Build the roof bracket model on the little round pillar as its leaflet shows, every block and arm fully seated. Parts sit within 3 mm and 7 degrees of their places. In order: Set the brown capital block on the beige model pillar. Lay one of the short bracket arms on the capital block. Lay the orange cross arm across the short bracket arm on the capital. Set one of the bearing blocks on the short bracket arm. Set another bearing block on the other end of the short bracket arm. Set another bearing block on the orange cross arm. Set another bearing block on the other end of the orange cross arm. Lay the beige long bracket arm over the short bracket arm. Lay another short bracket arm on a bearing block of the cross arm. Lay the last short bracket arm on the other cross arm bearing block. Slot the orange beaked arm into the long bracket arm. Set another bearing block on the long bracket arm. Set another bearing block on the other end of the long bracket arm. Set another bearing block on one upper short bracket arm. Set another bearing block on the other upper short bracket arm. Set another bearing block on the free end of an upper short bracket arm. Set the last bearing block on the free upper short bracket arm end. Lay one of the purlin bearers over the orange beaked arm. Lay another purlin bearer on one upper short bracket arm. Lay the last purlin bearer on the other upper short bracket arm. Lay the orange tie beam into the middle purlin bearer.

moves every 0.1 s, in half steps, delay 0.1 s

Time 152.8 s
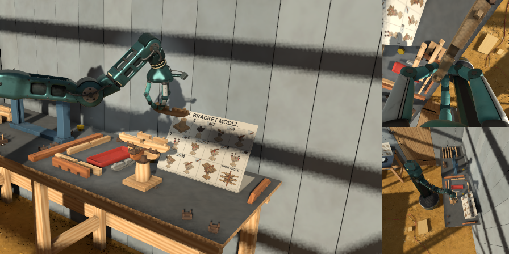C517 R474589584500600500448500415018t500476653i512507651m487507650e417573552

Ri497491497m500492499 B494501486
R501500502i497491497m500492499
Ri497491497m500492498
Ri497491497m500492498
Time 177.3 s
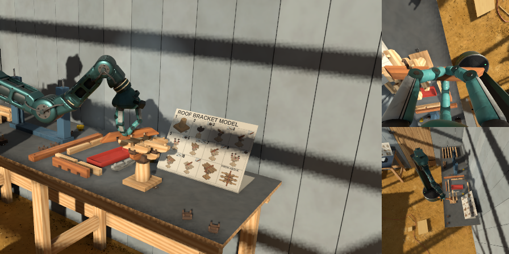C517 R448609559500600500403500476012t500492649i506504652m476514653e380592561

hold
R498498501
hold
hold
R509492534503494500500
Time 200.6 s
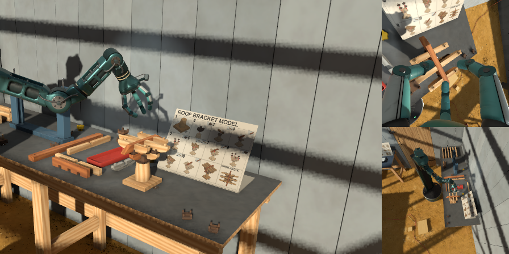C517 R456602613554581478503472404055t500465652i531518653m469518653e377592594

R525476509479470481500
R523476510479470481500
R523476510479470481500
R521474511478470482500
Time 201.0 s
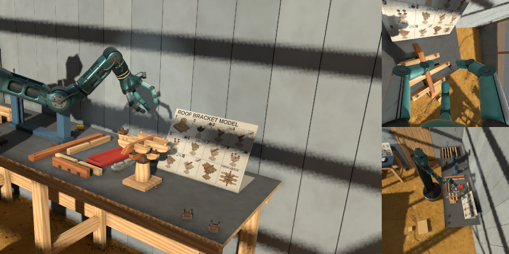C517 R462596614569569480518457412055t500465652i531518653m469518653e377591595

R520476512478470482500
R517476515478470482500
R516476518479470483500
R515474519479472483500
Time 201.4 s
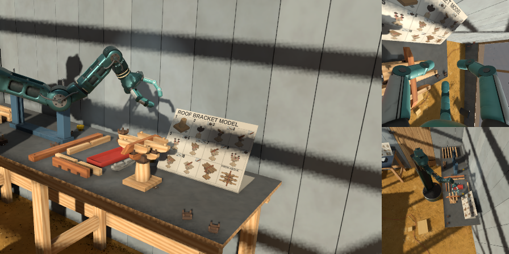C517 R466591617581557487529441425055t500465652i531518653m469518653e377590596

R513476520478470482500
R509478521478470482500
R509478521478470485500
R509478524478470485500
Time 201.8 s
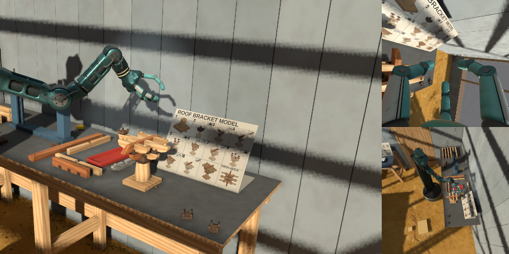C517 R469586621589545497535426442055t500465652i531518653m469518653e377590597

R507480525478470485500
R503482526478470485500
R503482526476470486500
R500482526476470486500
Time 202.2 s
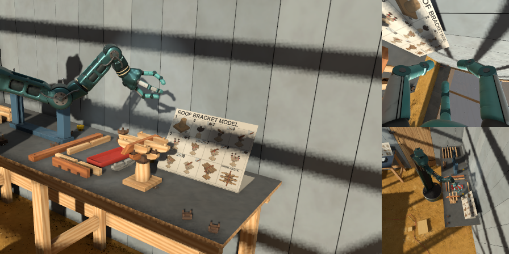C517 R471581627593536510537415463055t500465652i531518653m469518653e377589598

R500484526477470487500
R497486525477470487500
R495488527476470486500
R493490526476470486500
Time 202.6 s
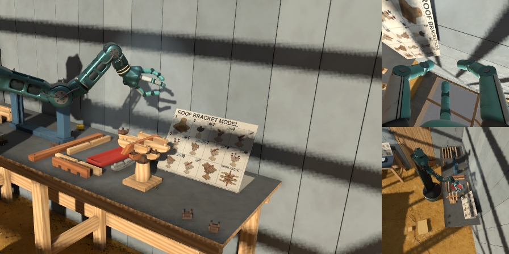C517 R471578633592530524534407486055t500465652i531518653m469518653e377588599

R493490526477470487500
R490492526476470489500
R490494526476472489500
R492498516484482492500
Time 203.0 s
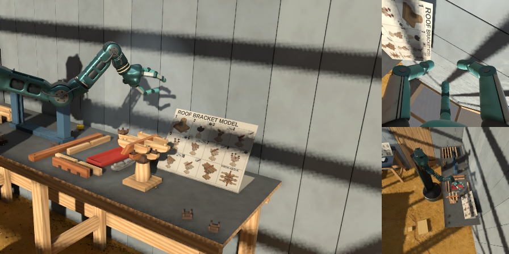C517 R469576638588527539526404508055t500465652i531518653m469518653e377587600

R498498507495492497500
R500500500
hold
hold
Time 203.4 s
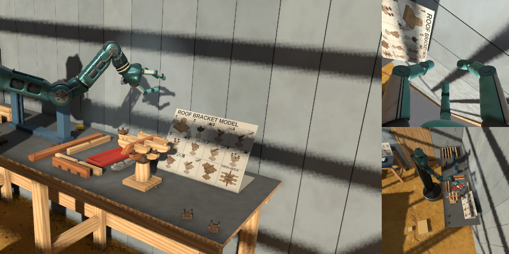C517 R468575641585527545521404517055t500465652i531518653m469518653e377587600

hold
R495498509490488497500
R489498519481476492500
R485498522476470489500
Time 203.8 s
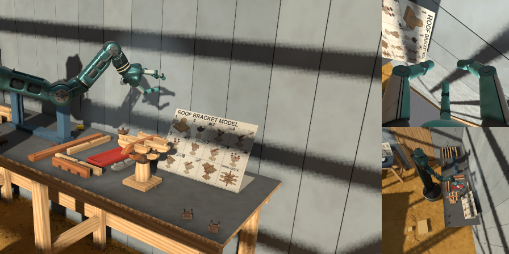C517 R468575642583528548519404522055t500465652i531518653m469518653e377587600

R483500521474470490500
R483502521474470490500
R482502519474470490500
R481504518474470490500
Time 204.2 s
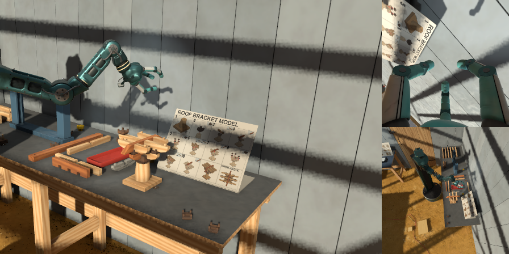C517 R464576647574531560505409542055t500465652i531518653m469518653e377586601

R480504516474470490500
R478508515475470491500
R480508513474468493500
R479508512474468493500
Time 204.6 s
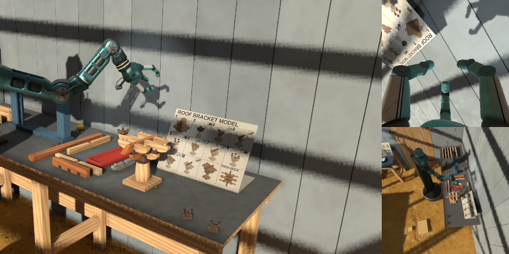C517 R459577650562539568489418557055t500465652i531518653m469518653e377585602

R479510509473470491500
R477512506473470491500
R478512505474470493500
R478512502472472494500
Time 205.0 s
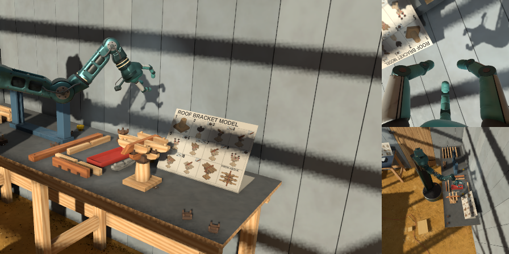C517 R455580652549549572470432567055t500465652i531518653m469518653e377584603

R477514500472472494500
R478514497473470495500
R479514496473470495500
R479512493472470494500
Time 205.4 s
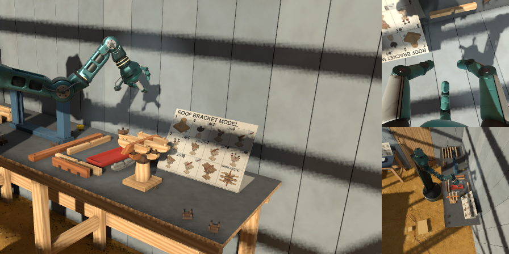C517 R450583652536561570454447571055t500465652i531518653m469518653e376583604

R478512492472470494500
R479512489473470495500
R480512488472470497500
R482512484472470497500
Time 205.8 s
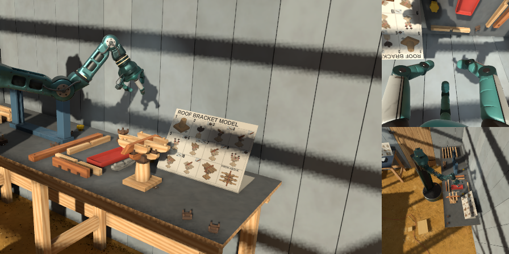C517 R445586650524573564437462568055t500465652i531518653m469518653e376582605

R482512484472472497500
R482512481472472497500
R482510481472470497500
R484508477470470498500
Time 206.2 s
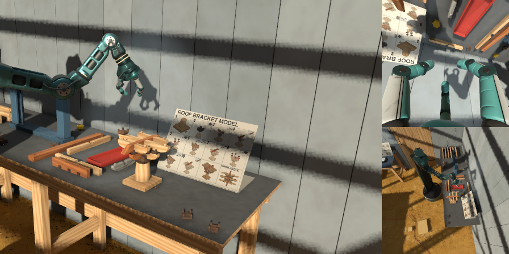C517 R441589646514585552423477559055t500465652i531518653m469518653e376581606

R486508476470472498500
R487506474470472498500
R487504474470470498500
R489502473472470500500
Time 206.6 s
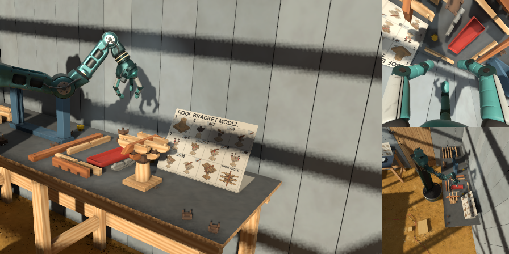C517 R438590640506594535412489546055t500465652i531518653m469518653e376580607

R489502470472472500500
R491500469472472500500
R492500468472472500500
R494498469470472501500
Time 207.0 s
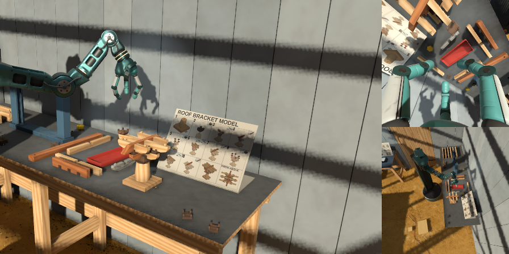C517 R436591634501599516404497528055t500465652i531518653m469518653e376579608

R495496471472474500500
R496496482483484501500
R498498491493494501500
hold
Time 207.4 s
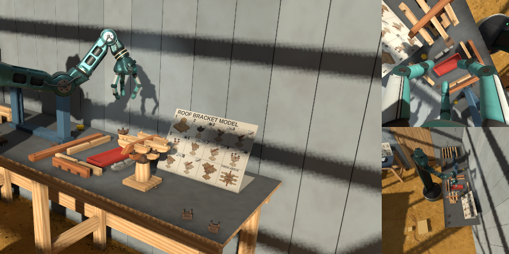C517 R435590629500600500401500514055t500465652i531518653m469518653e375579609

hold
R500480500
R500458500
R500448500
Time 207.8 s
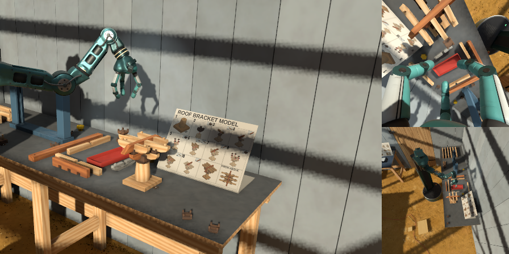C517 R435588628500600500401500514055t500465652i531518653m469518653e376578609

R499456498
R500474500
hold
R500500500
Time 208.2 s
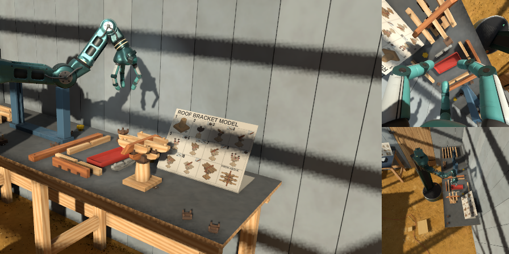C517 R435580628500600500401500514055t500465652i531518653m469518653e377570610

hold
B499500500
R500500500 B496500494
B490500484
B482501470
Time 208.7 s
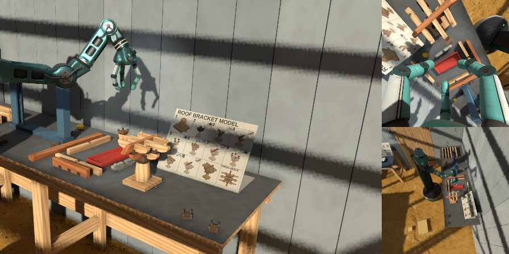C517 R434580628500600500401500514055t500465652i531518653m469518653e376570610

R498496497 B475501454
B468502441
R496496495 B462503429
B457504420
